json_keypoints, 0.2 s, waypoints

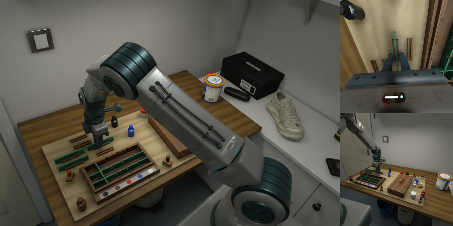R 633 92 36, 0 0 -100, -99 11 0, 19. Base. Camera -8 389 787, 52 -55 -65, -67 -74 9
{"arm": {"points": [632.8, 91.6, 156.3, 652.6, 89.8, 36.3, 613.4, 94.2, 36.2]}, "base": [0.0, 0.0, 0.000]}

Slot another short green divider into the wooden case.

{"arm": {"points": [632.4, 91.2, 153.8, 652.3, 89.4, 33.9, 613.1, 93.8, 33.8]}}
